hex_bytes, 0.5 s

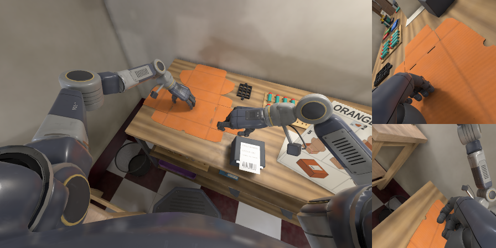R 157 461 240, -17 98 12, -97 -19 17, 30, tips 16 16 107, 16 78 107, 6 44 74, -10 40 66, -21 39 60. L -21 616 488, 5 99 10, -95 1 32, 83, tips 8 0 124, 19 -99 125, 3 -98 125, -12 -97 122, -27 -93 108. Base. Head 6 59. Camera 631, 0 86 51, 100 0 0

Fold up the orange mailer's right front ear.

7F38AFA007F48097DAB09800800800800800800800800800800800800800800800A559B97C07D37F764E22685B81A808810822808808818808800800800800800800800800800800800
